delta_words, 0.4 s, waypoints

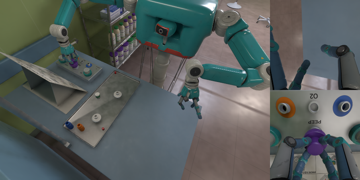R -421 622 704, 0 100 -1, 22 -1 -98, 25, tips 0 -18 122, 19 0 122, 0 20 122, -19 0 122. L 297 585 328, 12 92 -37, -97 4 -23, 36, tips 0 25 124, 96 0 108, 0 -24 123, -96 0 108. Base. Camera 1578, 3 81 59, 100 -3 0

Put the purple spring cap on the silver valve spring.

R down 9 close 15t500520489i472500483m500470481r529500482 L open 1i499500500m500499500 B500500500
